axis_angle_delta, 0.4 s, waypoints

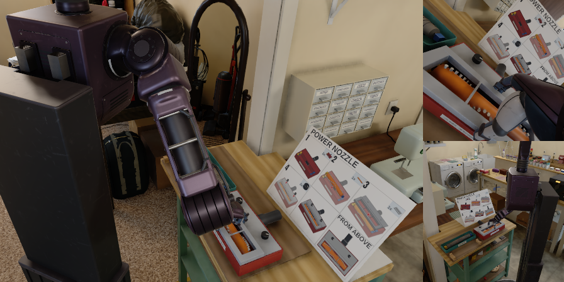R 210 -318 70, 0 0 -100, 73 -69 0, 73, tips 13 -2 105, 20 83 105, 6 83 105, -9 36 47, -18 35 42. Base. Camera -481 -496 854, 78 29 -56, 37 -93 4

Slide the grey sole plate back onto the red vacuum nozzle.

position: 0.0 0.0 0.0; rotation: 0.32 0.82 -0.48 0.3; gripper: 8.1; thumb: 0.0 -0.7 -0.1; index: 0.0 0.7 -0.1; middle: 0.0 0.7 0.0; ring: 0.0 -0.1 0.2; little: 0.0 -0.1 0.3
base: 0.0 0.0 0.0
